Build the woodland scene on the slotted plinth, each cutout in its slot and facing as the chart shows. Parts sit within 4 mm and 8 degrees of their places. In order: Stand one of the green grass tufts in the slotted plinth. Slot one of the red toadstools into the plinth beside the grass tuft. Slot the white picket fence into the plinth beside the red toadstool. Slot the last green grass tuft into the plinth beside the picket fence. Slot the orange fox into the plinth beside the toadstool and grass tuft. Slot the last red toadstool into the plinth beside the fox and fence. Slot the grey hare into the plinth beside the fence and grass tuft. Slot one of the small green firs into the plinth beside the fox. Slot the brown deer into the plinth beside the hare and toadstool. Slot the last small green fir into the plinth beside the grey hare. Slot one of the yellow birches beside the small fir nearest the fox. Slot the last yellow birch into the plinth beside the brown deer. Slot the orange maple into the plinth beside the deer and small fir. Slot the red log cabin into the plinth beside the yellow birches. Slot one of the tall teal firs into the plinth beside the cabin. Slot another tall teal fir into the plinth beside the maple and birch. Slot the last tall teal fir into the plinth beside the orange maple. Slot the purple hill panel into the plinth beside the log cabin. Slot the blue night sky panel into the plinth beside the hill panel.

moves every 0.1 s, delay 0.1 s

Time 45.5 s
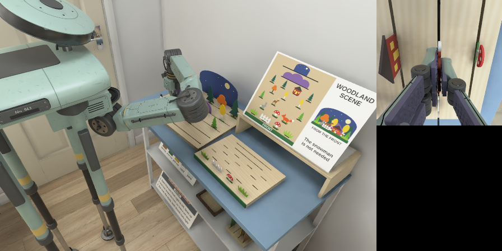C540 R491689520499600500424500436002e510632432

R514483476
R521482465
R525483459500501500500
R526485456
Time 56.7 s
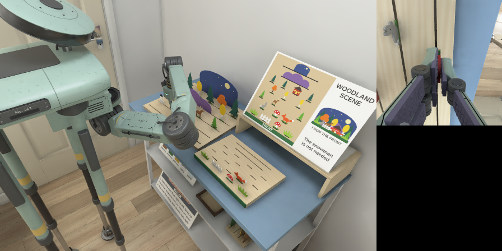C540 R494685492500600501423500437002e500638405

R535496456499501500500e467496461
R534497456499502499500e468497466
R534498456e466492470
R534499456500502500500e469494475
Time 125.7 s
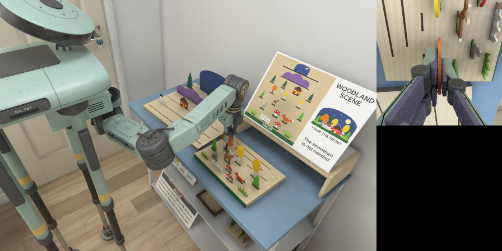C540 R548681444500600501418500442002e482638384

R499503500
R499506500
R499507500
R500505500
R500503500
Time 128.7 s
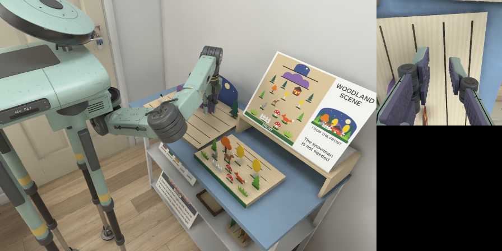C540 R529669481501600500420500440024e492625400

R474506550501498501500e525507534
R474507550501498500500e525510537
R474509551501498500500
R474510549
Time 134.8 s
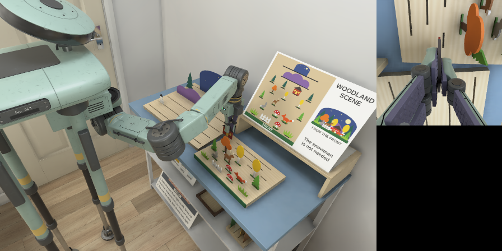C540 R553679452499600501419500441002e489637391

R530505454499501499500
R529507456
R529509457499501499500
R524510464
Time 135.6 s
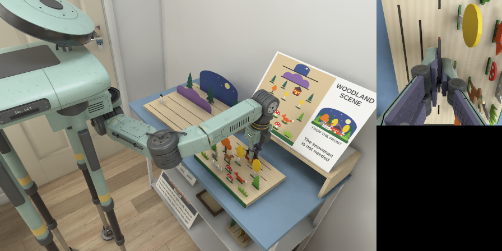C540 R570686425500600500418500443002e489642389

hold
hold
hold
R500503500
R500506500
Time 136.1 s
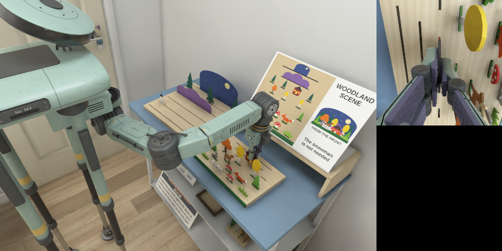C540 R570688425500600500418500443002e489643388

R500507499
R500505500
R499503500
hold
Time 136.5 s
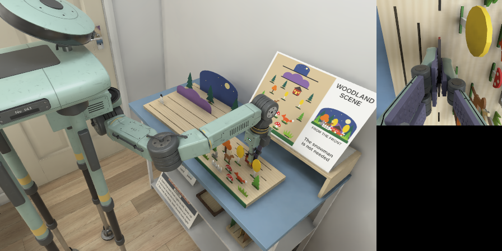C540 R570690425500600500418500443002e489644388

hold
hold
R500504500
R500507500
R500507500
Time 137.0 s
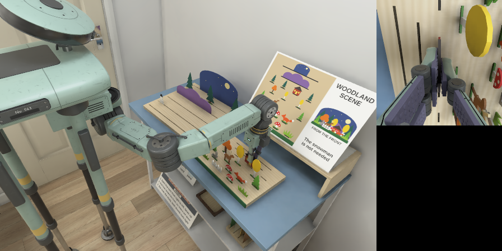C540 R570691425500600500418500443002e488645388

R500503500500500500510
R500501500500500500507
hold
hold
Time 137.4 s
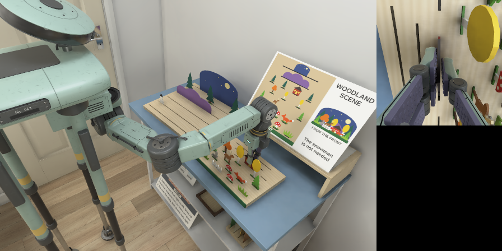C540 R570693425500600500418500443012e488646388

R500498500
R500490500
R500480500
R499470502
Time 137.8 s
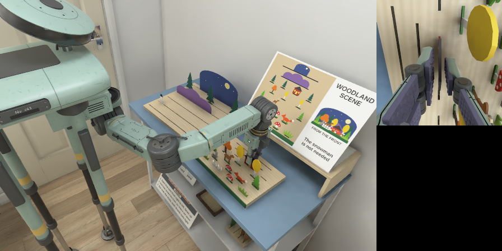C540 R570691425500600500418500443013e488645388

R497466507
R491469520
R485474534500500500511
R482479544500499500500
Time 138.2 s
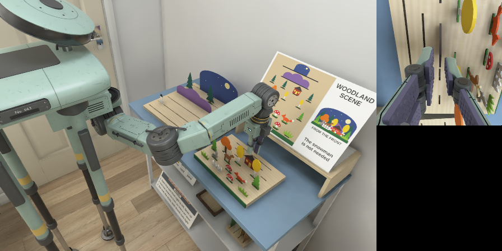C540 R568678428500600501418500443013e489639390

R482482549500498500500
R484486552
R487488554500498500500
R491490555
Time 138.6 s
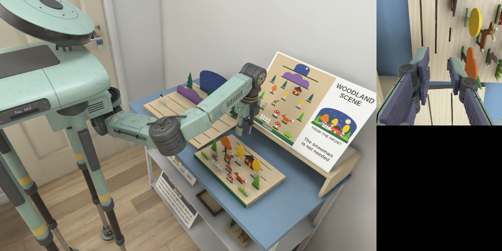C540 R561671448501600500419501441024e492633395

R494491555500498501500
R496493555500498501500
R498493556500498500500
R501495556501498499500
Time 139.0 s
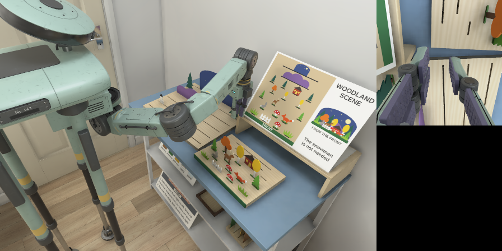C540 R559667471500600500421500439024e499630408

R504497554501498500500
R508500554500498500500
R511502553
R512505545500499499500
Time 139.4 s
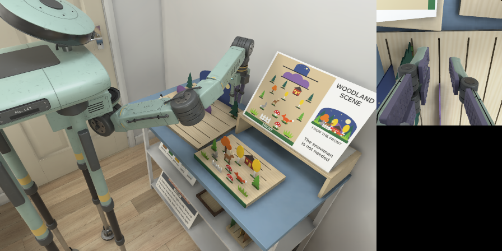C540 R561666497499600499423499437024e509629431

R510508535501499499500
R507510521
R504510510
R502507502
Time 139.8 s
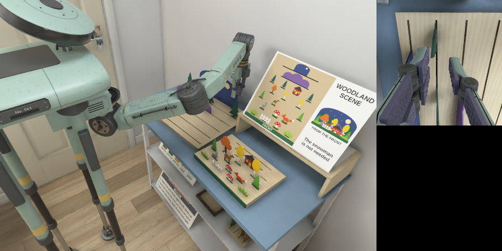C540 R565669509500600500423500436024e511631441

hold
hold
hold
R502506500
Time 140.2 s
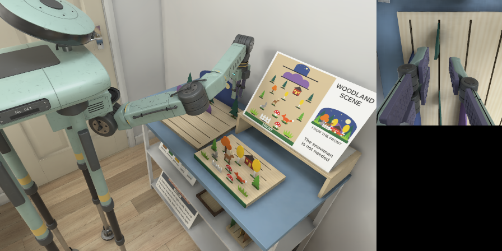C540 R565670510500600500423500436024e511631440

R503513500
R503522500
R501526499
R500528499
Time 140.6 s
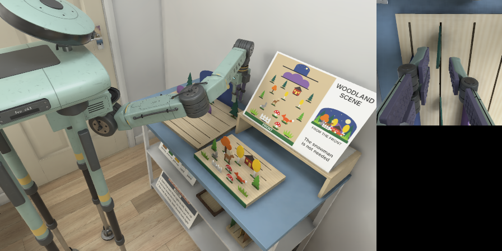C540 R566678510500600500423500436024e512635439

R499526499
R499517499
R499509499
hold
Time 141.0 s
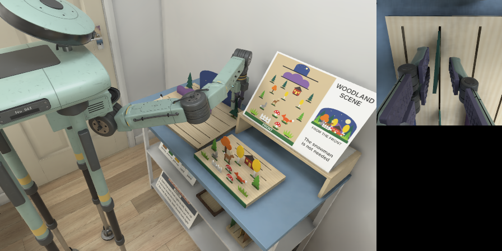C540 R566686509500600500423500436024e513638437

R500502500
hold
R500500500500500500476
hold
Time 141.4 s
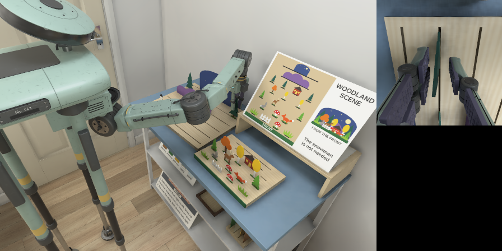C540 R566686509500600500423500436024e513639437

hold
hold
hold
hold
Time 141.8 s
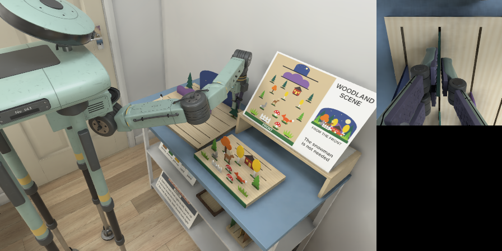C540 R566686509500600500423500436003e513638437

hold
hold
R500495500
R500487500
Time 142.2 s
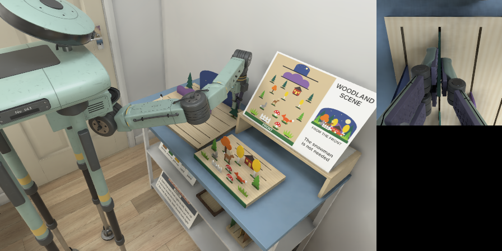C540 R566686509500600500423500436002e513638437

R500479500
R500475500
R500479500
hold
